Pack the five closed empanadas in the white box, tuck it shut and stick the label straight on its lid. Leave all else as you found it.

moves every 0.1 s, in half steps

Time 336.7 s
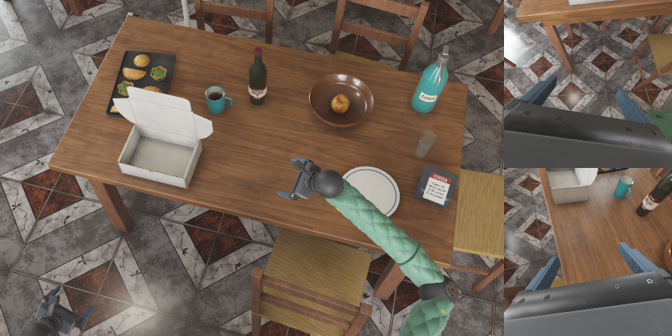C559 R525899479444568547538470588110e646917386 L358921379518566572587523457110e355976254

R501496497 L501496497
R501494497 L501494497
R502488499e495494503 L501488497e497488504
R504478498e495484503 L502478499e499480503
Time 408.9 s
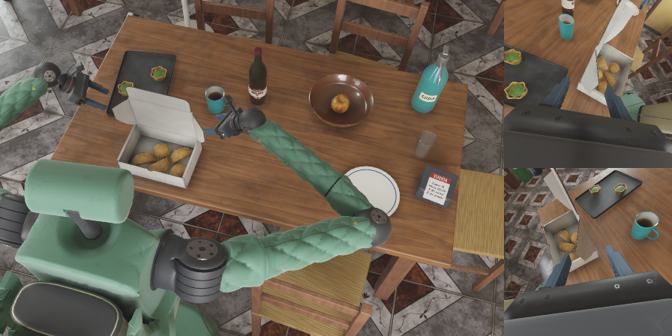C559 R460894528431563536550506586074e584863416 L363894553578562498502494400074e239873457

R506518508513472518500 L505518506503528479500
R507518510513472518509 L504518509503528479509
R504520509514472520500 L504520509503528479500
R502522508514472520509 L506520508502528477509
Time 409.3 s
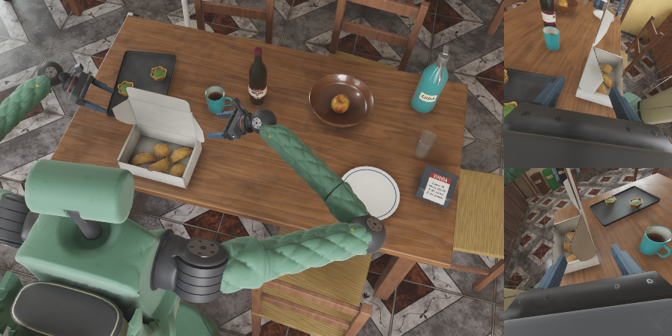C559 R461898530417550526532503595091e582871414 L364898555585549483482497402092e247885459

R501520506513472518500 L507520506502528477500
R501520506513472518500 L507520506501526479500
R499512503508482512500 L504510503501516488500
hold
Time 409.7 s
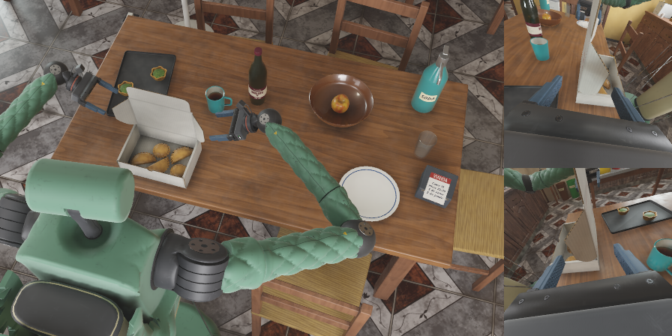C559 R461902532409539515516499599092e577882415 L365902557587539470467501406092e255893463

L500496496502502499500
hold
hold
hold
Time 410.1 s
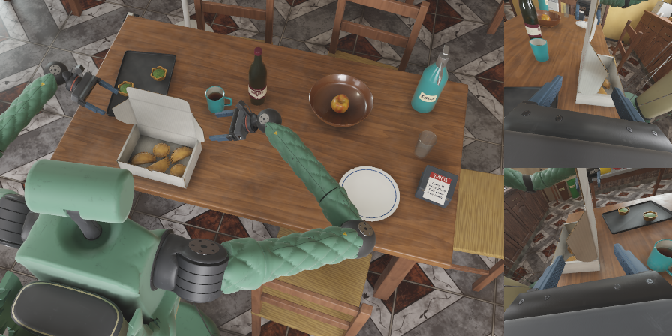C559 R461902531409540515516499599092e577882415 L365902556587539470466502406092e255893463

hold
hold
hold
R501496497 L502496499
hold
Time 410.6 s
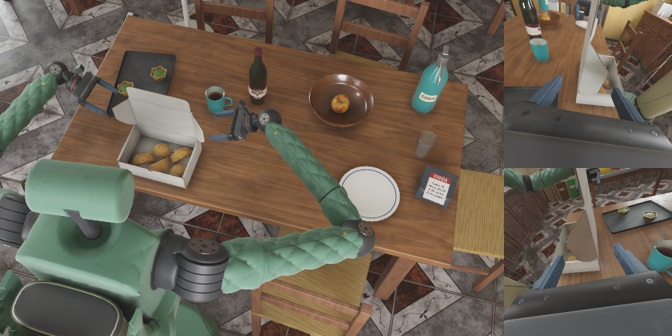C559 R460902532410540515516499599092e576882415 L365902557587539470466502406092e255893463

hold
hold
R467514505503502501500 L533512486
R430528511 L569528476
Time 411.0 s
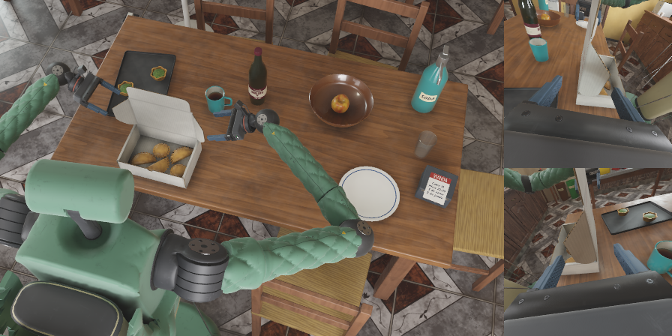C559 R459903532410539516517499599092e576882416 L367903556587539470466502406092e256894463

R409538514503502501500 L588540471501502502500
R416534513e455528550 L582534472503502501500
R425528505502502499500 L569526467
R434518496 L555516463
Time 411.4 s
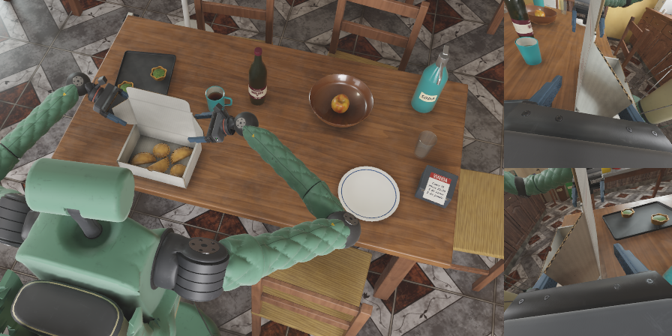C559 R439911535410539518518497598092e567888425 L385911550586540469465502406092e263901464

R443508487 L546506456
R443500483 L544500453
R444498489500502500500 L545498459500498500500
R445498497500508500500 L546498471500494500500
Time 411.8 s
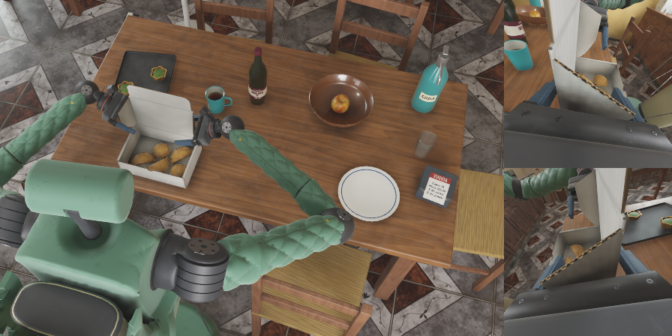C559 R427912533410539518519497598092e563890429 L394912542587540470466503406092e264904462

R463500515500526500500 L539498495500476500500
R484500523500540500485 L529498510500460500485
R496494515503530501500 L516496510500470500500
hold
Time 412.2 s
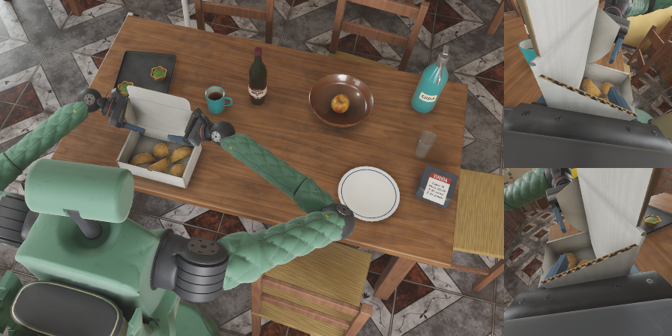C559 R423912536415538536538497592077e564888431 L399912543591539487485502401077e263905459

L502496499502496499500
R502498499500502500485 L502498499500498500485
hold
R501498497500500500500
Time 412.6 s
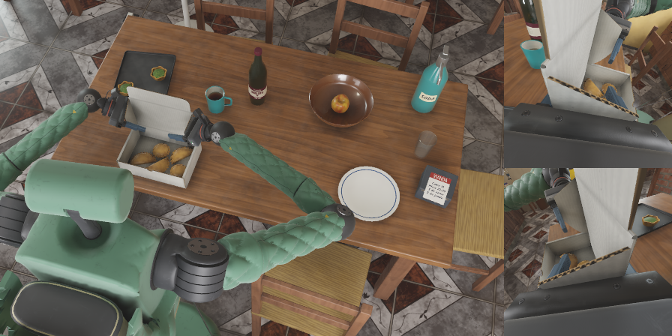C559 R424912537415538537539497592069e564888431 L399912543591539488485502401069e263905458

hold
R500498496502500499500 L500500496502500499500
R497502488514500496490 L498502487514500496490
R495506480525500492500 L497506479525500492500
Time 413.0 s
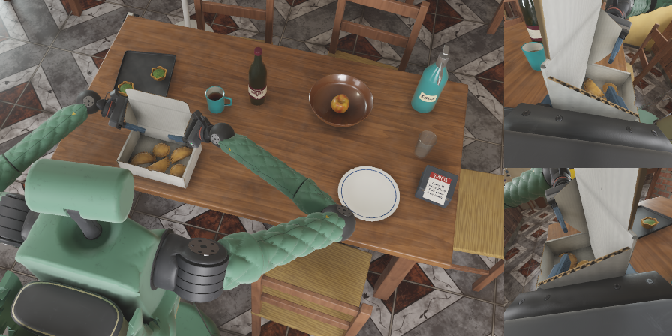C559 R423912535416538539538490592069e564888431 L398913542592538490485509402069e262906457

R492508475531500492500e502512486 L494510474531500492500e498528459
R492510475531500492500e500516482 L495510476531500492500
R493512477533500491500e497522479 L496512478533498491500
R493514477533500491500e492530475 L496514478532498489500
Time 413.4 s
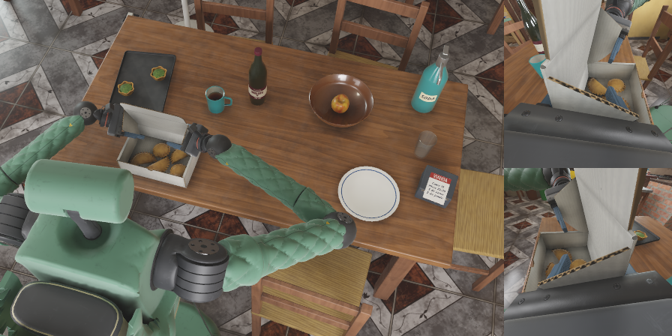C559 R422915531418533547536467587069e565891426 L397915538594534499487533406069e260910447

R493516477533500491500e491534471 L496516478532500489500
R494516478531502492500e488536470 L496516478531500490500
R495518480531502492500e488536470 L497518479531500490500
R495518480531498492500e489530476 L497520479531502492500
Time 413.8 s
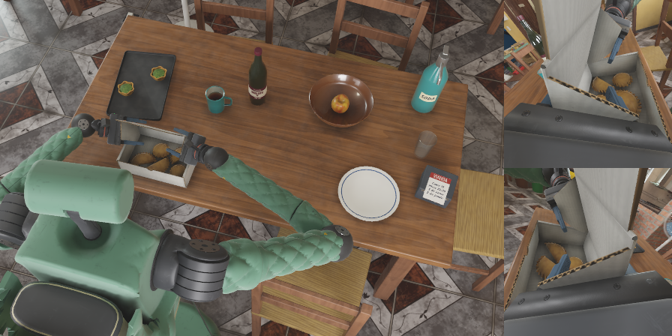C559 R421918527420527554534447578069e563899418 L396918534596528505489553416069e261915437

R497520479527492487500e505494502 L495520480530508497500
R499522479519488484500 L493520481526512503500
R500514487510490489500 L496514486515510504500
R501506493504496494517
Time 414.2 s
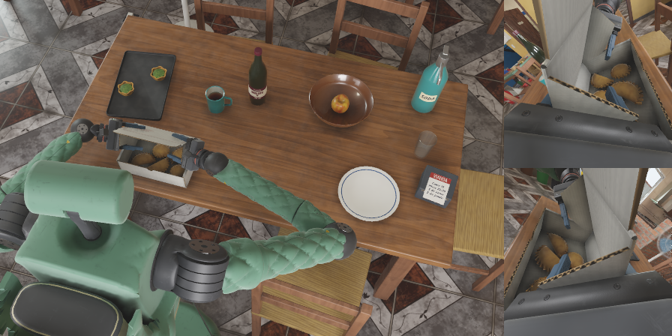C559 R421922524419526552523432570069e565896419 L394922531596527504484567428069e262918432

hold
hold
hold
R506494495
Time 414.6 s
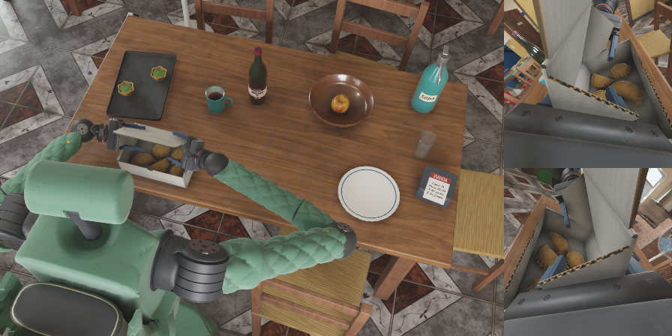C559 R421923524419527552523433570086e565896419 L394923531596527503483567428069e262918432

R538484473
R575472449
R598466436
R593462438497500499500
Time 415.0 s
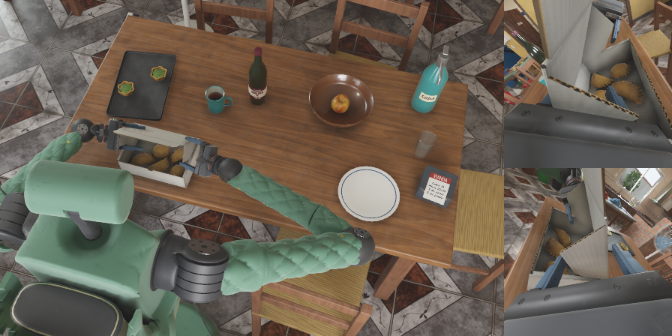C559 R436918514419527553523433570086e576885410 L395923531596527504483567428069e261918432

R573448459480502494500e564384485
R552428480461504488497e545390512
R531412501448506483500e525398543
R519408508441506477500e511404566
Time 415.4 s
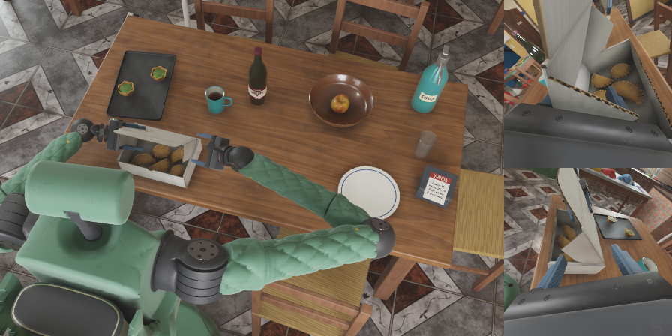C559 R446906511423544547521449583083e587865409 L395922531596528503483567428069e261918432

R514404511436508477500e498408580
R511404508436508477497
R497416508441506479500
R478432510449504480500
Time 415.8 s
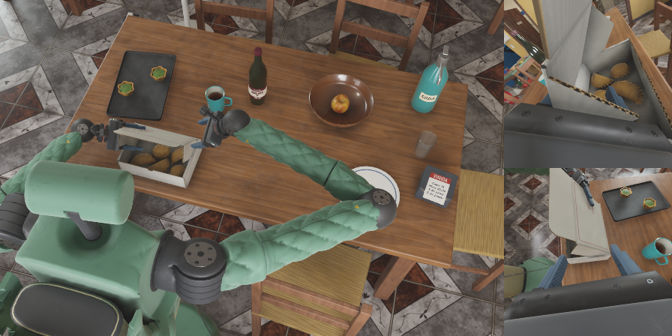C559 R447886513436573522521490597080e585847424 L395923531596528504483567428069e261918432

R453448513458504482500
R430466515467504487500
R406488516476504491500e427486612
R391502518481502493500
